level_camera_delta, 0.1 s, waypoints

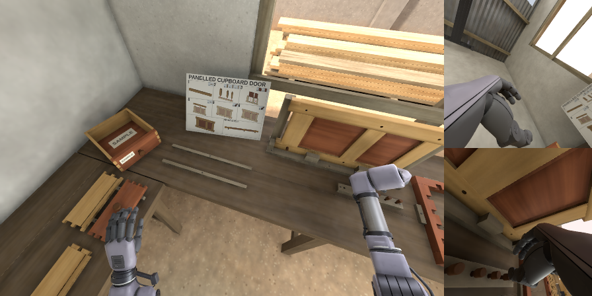R 664 662 292, 43 87 -23, 67 -14 73, 25, tips 15 27 124, 22 67 125, 5 67 125, -11 40 66, -27 38 60. L -271 580 150, -5 17 98, 1 98 -17, 62, tips 15 -8 124, 24 -85 125, 5 -86 125, -14 -86 122, -36 -86 109. Base. Head -3 54. Camera 752, 0 81 59, 100 0 0

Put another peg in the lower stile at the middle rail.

R514506484485493495501t499500500i500500500m500499500r500500500l500500499 L500500500501500500501t500500500i500500500m500500500r500500500l500500500 B500500500 E499500
